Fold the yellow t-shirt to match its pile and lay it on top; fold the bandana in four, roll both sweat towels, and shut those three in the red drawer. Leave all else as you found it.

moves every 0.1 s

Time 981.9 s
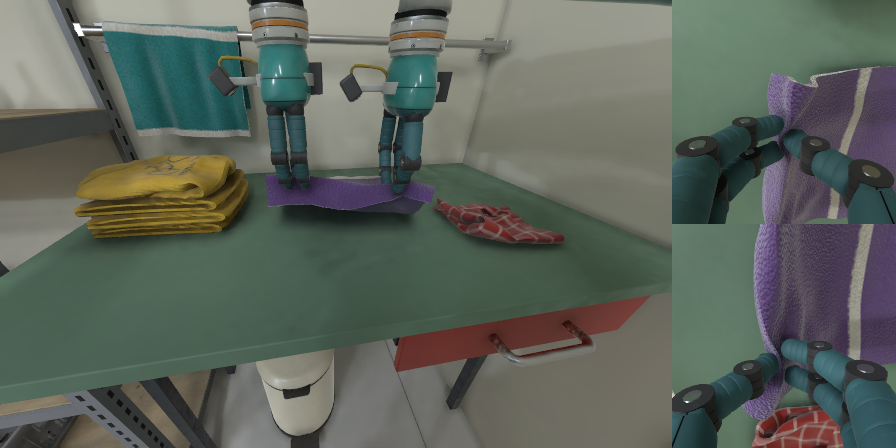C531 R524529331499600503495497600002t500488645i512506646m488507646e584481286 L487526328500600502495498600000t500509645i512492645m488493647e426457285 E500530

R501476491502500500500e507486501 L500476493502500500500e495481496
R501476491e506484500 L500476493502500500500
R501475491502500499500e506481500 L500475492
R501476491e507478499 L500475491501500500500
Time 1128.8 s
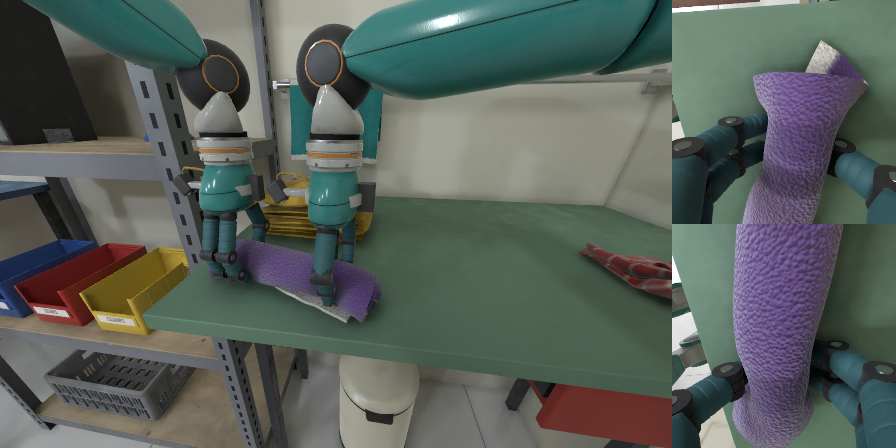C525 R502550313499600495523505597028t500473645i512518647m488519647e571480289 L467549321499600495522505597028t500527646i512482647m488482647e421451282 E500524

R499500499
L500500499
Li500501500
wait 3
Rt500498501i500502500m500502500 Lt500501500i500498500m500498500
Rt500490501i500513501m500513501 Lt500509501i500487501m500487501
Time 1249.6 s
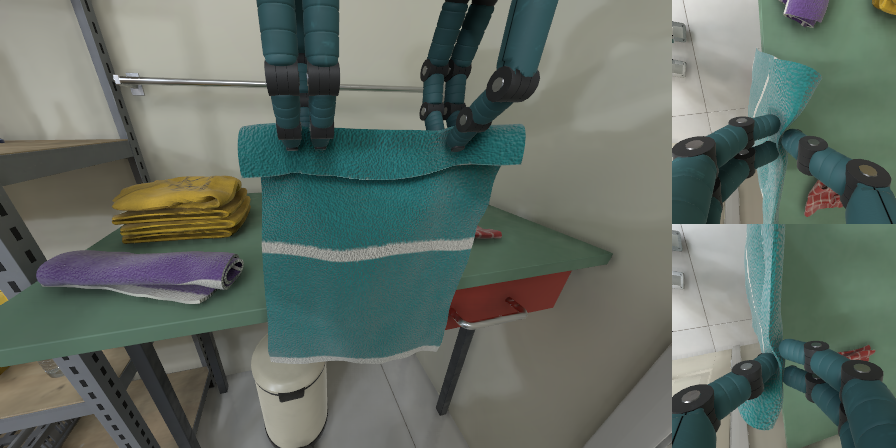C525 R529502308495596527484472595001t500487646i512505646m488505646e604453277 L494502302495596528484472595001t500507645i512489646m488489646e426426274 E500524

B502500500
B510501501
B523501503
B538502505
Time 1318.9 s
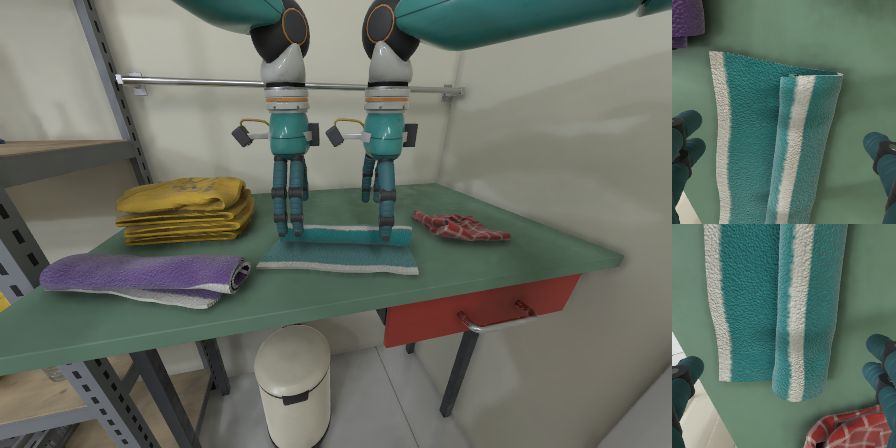C525 R520536342500600506500494600123t500429646i512569647m488569647e575472289 L484535343500600506500494600122t500570646i512431646m488431646e438453286 E500524

R500511505e495502501 L501511505
R500511504 L500511504
R499511502 L499512502
R500512501 L500512501
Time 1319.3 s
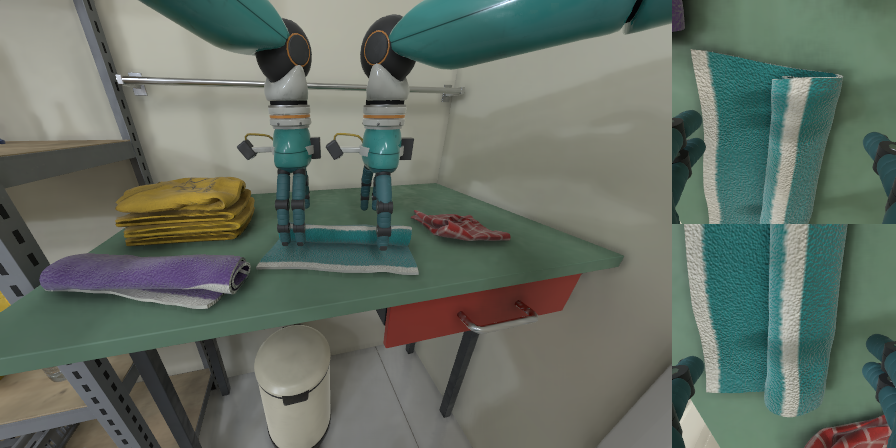C525 R520541344500600506500494600123t500429646i512569647m488569647e573473289 L484540345500600506500494600122t500570646i512431646m488431646e439457287 E500524

R500512501 L500512500
R500512500 L500512500
R500511500 L500511500e504504501
R500506500 L500507500
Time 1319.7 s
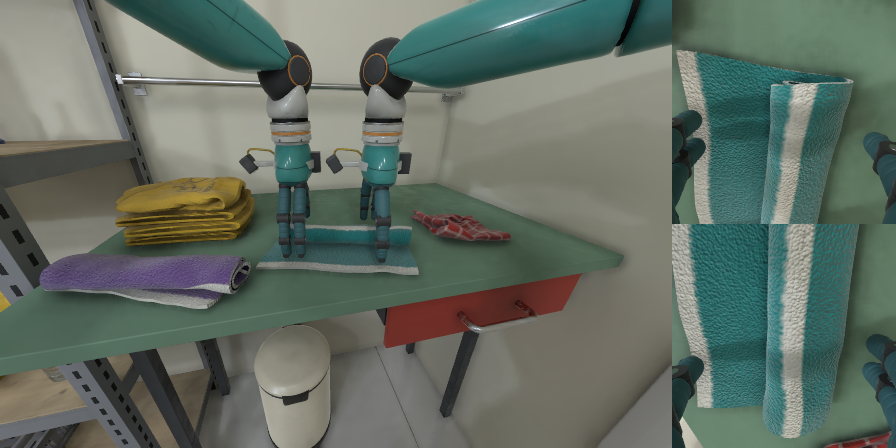C525 R520546344500600506500494600123t500429646i512569647m488569647e573476289 L484545345500600506500494600122t500570646i512431646m488431646e440460287 E500524

hold
hold
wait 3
L501499500
hold
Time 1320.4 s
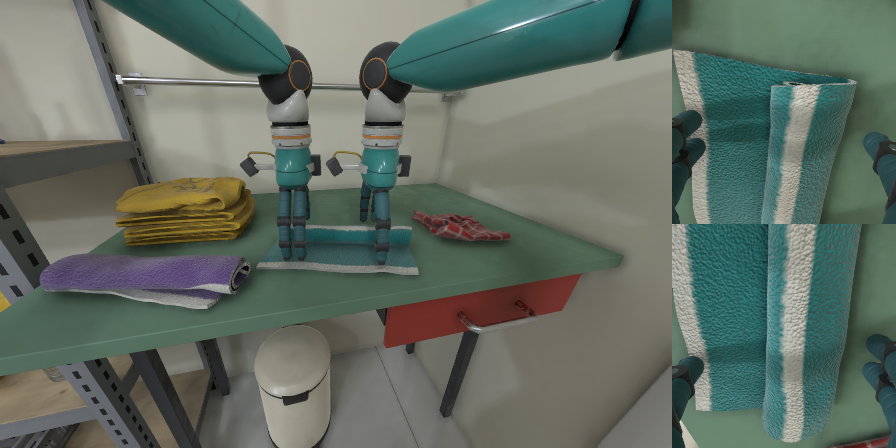C525 R520546344500600506500494600123t500429646i512569647m488569647e573477289 L484545345500600506500494600122t500570646i512431646m488431646e440460287 E500524

hold
hold
R500503500499500500500 L500503500499500500500
R500506500 L500506500
R500508500499500500500 L500508499499500500500
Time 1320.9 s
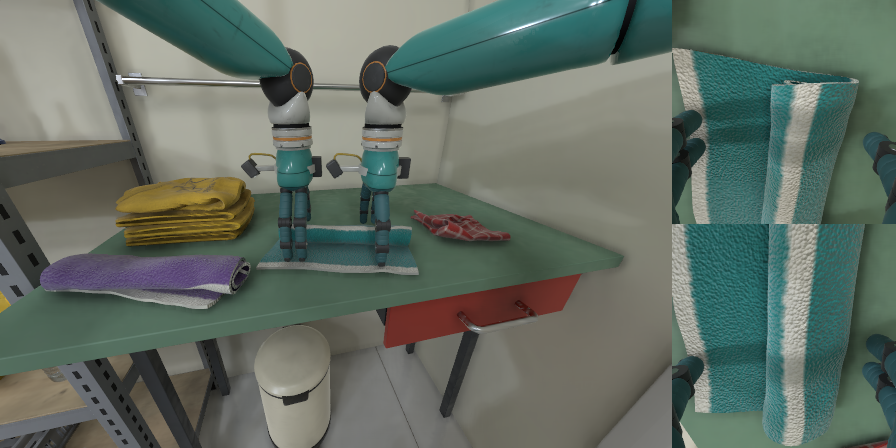C525 R520548344500600505500495600123t500429646i512569647m488569647e572477289 L484547345500600505500495600122t500570646i512431646m488431646e441462288 E500524

R500507501 L499507499
L500504499
L500502500
Rt500501500 L500501500
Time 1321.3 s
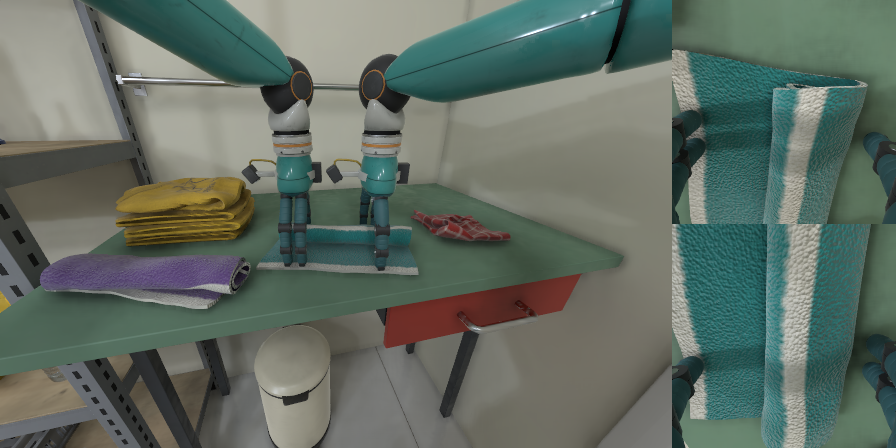C524 R520549344500600505500495600123t500429646i512569647m488569647e571479289 L484548345500600505500495600122t500570646i512431646m488431646e441463288 E500524

hold
Rt500505500i500496500m500496500 Lt500496500i500505500m500505500
R500501497t500513500i500488500m500488500 L500501496t500488500i500513500m500513500
R500501494500500500500i500488500 L500500493i500513500
R500500494t500509500i500489500m500489500 L500499494503500500500t500492499i500513500m500512500
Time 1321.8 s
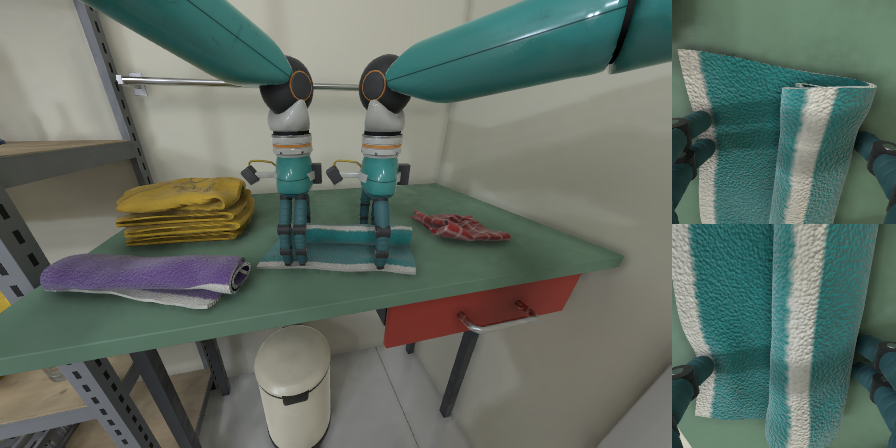C524 R520550343500600504500496600103t500439645i512559647m488559647e572479289 L484548343500600504500496600102t500560646i512441646m488441646e440462288 E500524

R500499495502500500500t500506500i500489500m500489500 L500498496507500500500t500495499i500513500m500513500
R500498495505500500500t500505500i500488500m500488500 L500495495510500500500t500495500i500512501m500512501
R500497495508500500500t500506500i500490500m500490500 L500494494512500500500t500494500i500506500m500506500e492475495
R500495494512500500500t500507500i500495500m500495500 L500495493513500500500t500492500i500505500m500504500e496474495
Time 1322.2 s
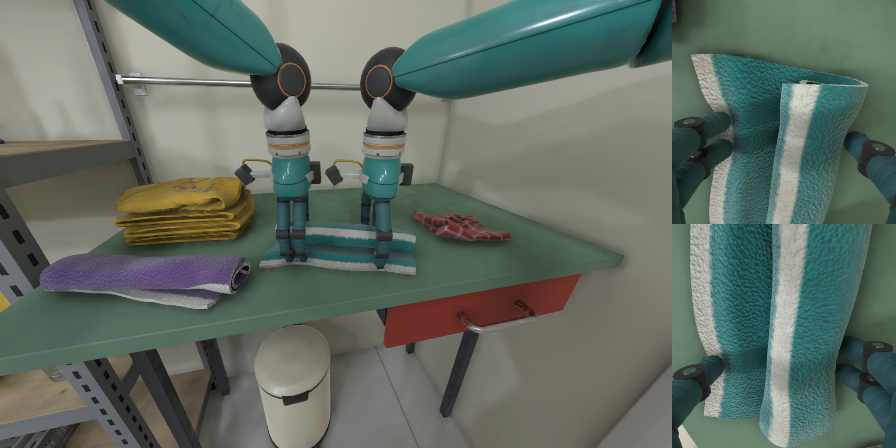C525 R520549340500599511500489599083t500446645i512546647m488546647e577477289 L484547341500598518500482598083t500554645i512453646m488453647e436454286 E500524

R500494493514500500500t500509500i500497500m500497500 L501495493513500500500i500501500m500501500
R500495492514500500500t500499500 L501495492513500499500t500499500i500505500m500505500
R500496493514500500500t500502501i500494500m500494500e514492496 L500495492512500499500t500495501i500509500m500509500
R500497492513500500500t500507500i500490499m500490499 L500497492511500500500t500491500i500512499m500512499
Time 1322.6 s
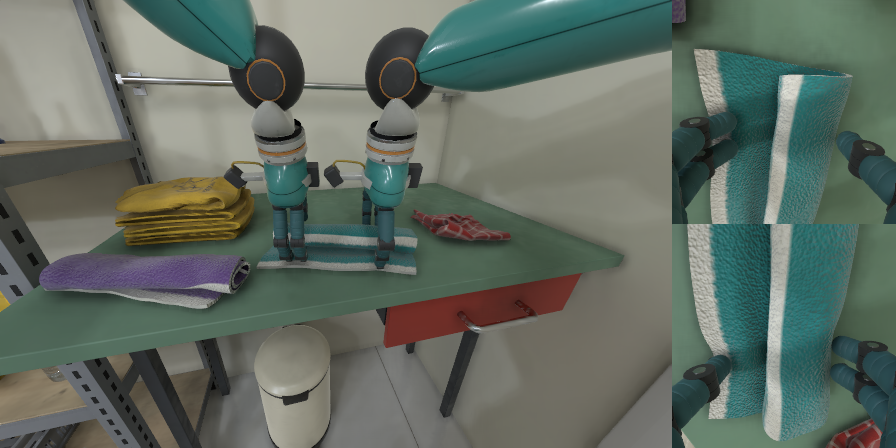C525 R520546338500595532500468595075t500451646i512543647m488543647e585474287 L484544338500593537500463593073t500548646i512458646m488458647e436444284 E500524

R500497492512500500500t500511500i500489499m500489499 L500498493511500500500t500490499i500510499m500510499
R501498493512500500500t500510499i500491499m500491499 L500500493510500500500t500501499i500493500m500493500
R500499495509500500500t500505499i500494500m500494500 L500499495507500500500t500504500i500490501e503495499
Rt500503499i500495500m500495500 Le503497499
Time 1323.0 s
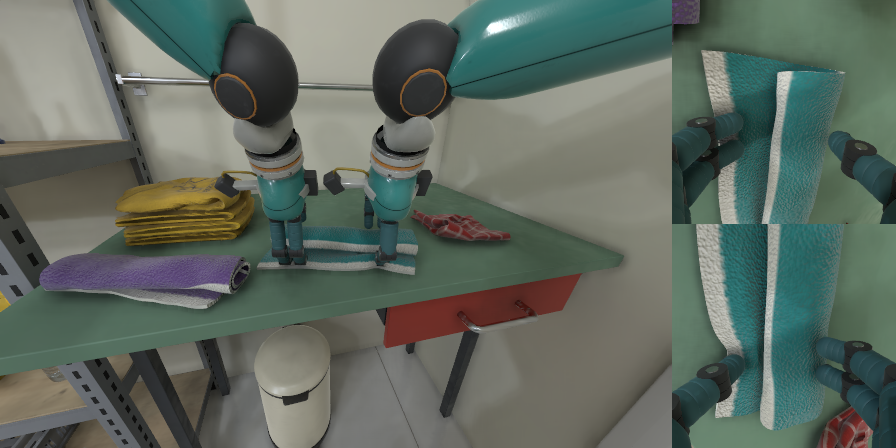C524 R520545335500588548500452588052t500462645i512531646m488531646e588474286 L484543336500587550501450587067t500544645i512459646m488459646e437441283 E500524

R500500500i500496500m500496500
Rt500501500 L500500500
Rt500496501i500511501m500511501
Rt500493501i500515501m500515501
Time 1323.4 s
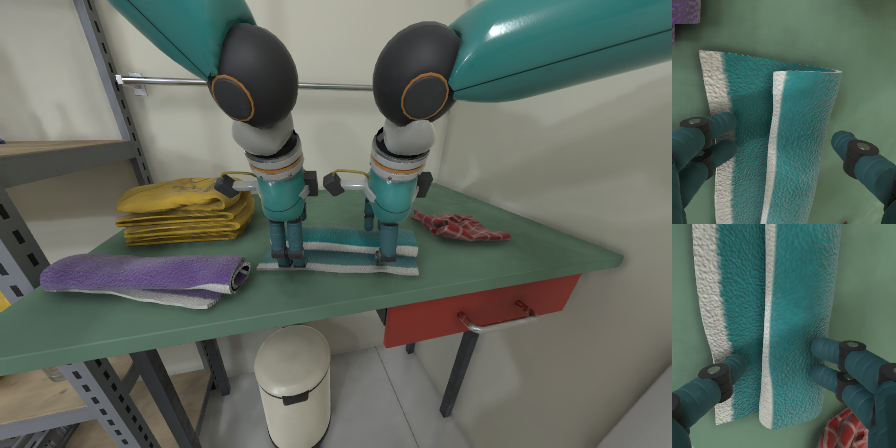C525 R520545335500588548500452588050t500463645i512530646m488530646e588474286 L484544335500587550500450587072t500545645i512456647m488456646e438441282 E500524

hold
R500500500t500495500 Li500499500
hold
Rt500497500
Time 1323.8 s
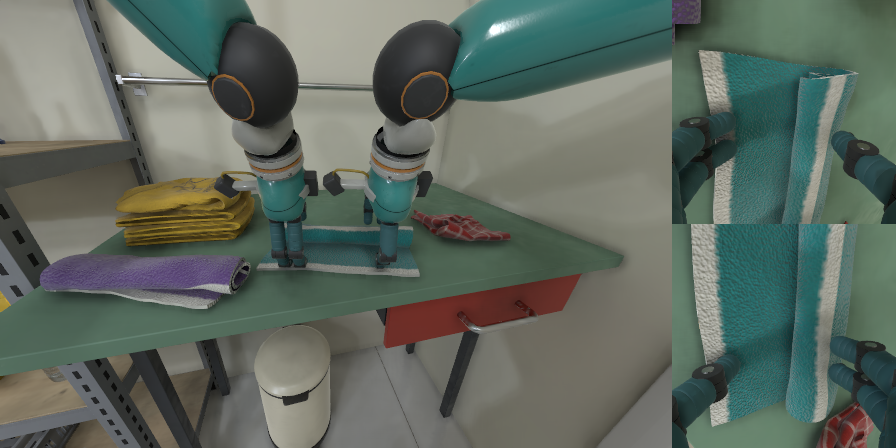C525 R520545335500588548500452588068t500457646i512542647m488542647e588474286 L484544335500587550500450587072t500545645i512456647m488456646e438441282 E500524

Rt500497500
Rt500497500
hold
Rt500497500
hold
Rt500497500
R500500498501500500500t500488500i500508500m500508500 L500499503497500500500t500508500i500490500m500492500
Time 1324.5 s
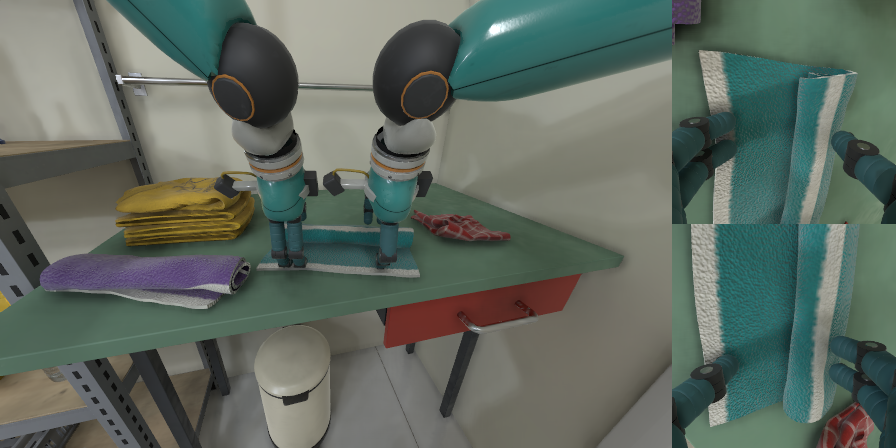C525 R520545335500588548500452588070t500456645i512543647m488543647e588474286 L484544335500587549501451587072t500545645i512456647m488456646e438441282 E500524

R500498494503500500500t500477499i500517500m500517500 L499497508492500500500t500517500i500479499m500483500
R500497495501500500500t500466496i500523500m500523500 L499496510490499500500t500524500i500473498m500477500
R500498499496500500500t500467494i500520499m500520499 L500496507491500500500t500517500i500471496m500484500
R501501503493500500500t500477495i500513499m500513499 L500498505494500500500t500509500i500477495m500489500
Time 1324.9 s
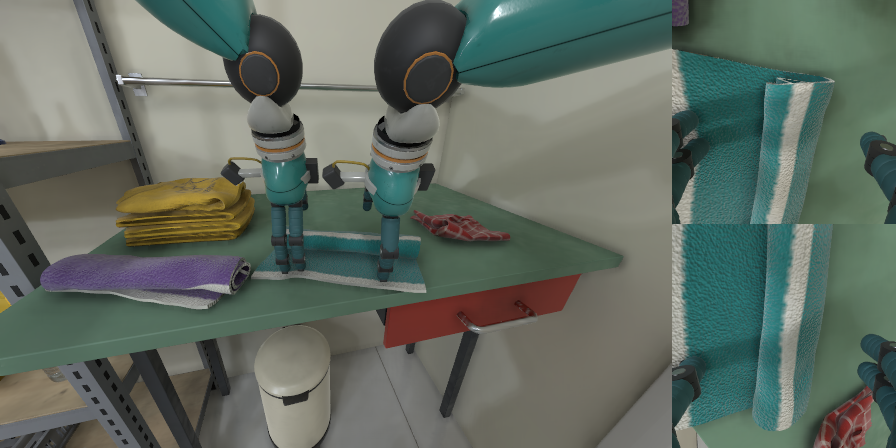C524 R519543334500589546500454589123t500427644i512567647m488567647e589473286 L484542338500593537500463593123t500569646i512424645m488433647e437442283 E500524

R501502504494500500500t500486496 L500498505496500500500t500505500i500485496
R500502504496500500500i500502500 L501498505496500500500t500504499i500502501
R500501504497500500500t500498500 L500498504497500500500t500502500i500511504
R500500504497500500500t500503501 L500499504498500500500i500512504
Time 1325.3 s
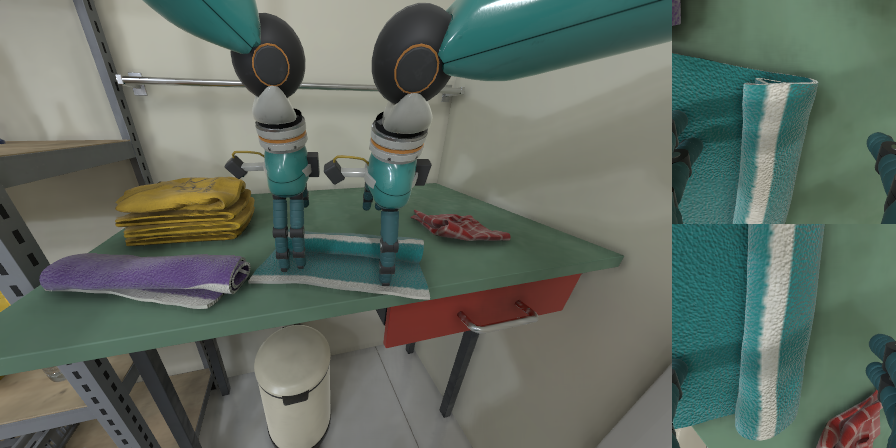C525 R520543336500592539500461592126t500419642i512571647m488571646e587473286 L484542340500595532500468595126t500573646i512424645m488429647e436444283 E500524

R500500504497500500500t500505502 L500500504t500499500i500507502
R500500504497500500500t500506503 L500500504498500500500
R500500504498500500500t500506503 L500500504
R499500504498499500500 L500501504498500500500
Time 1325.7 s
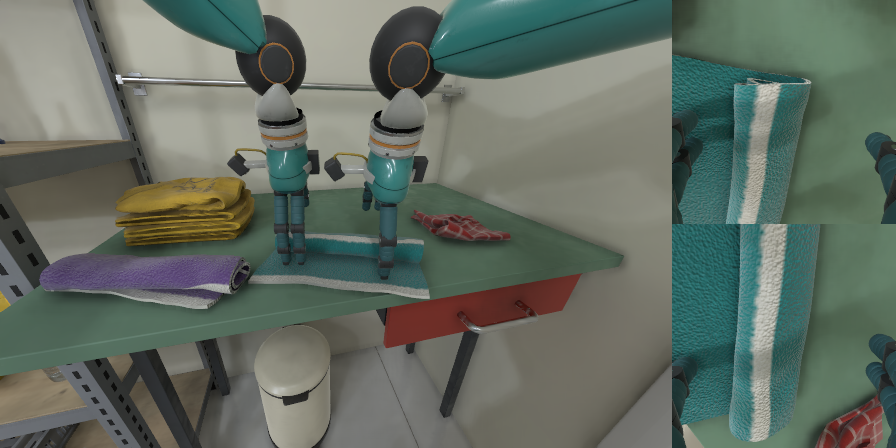C525 R520543337500594535500465594126t500426645i512571647m488571646e586473287 L484542342500595530500470595126t500572645i512428646m488429647e436446284 E500524

R499500504498500500500t500503501 L500501503
R500500503498500500500 L500500504499500500500
R501500504498500500500 L500500504498500500500
R500500504497500500500 L500500503
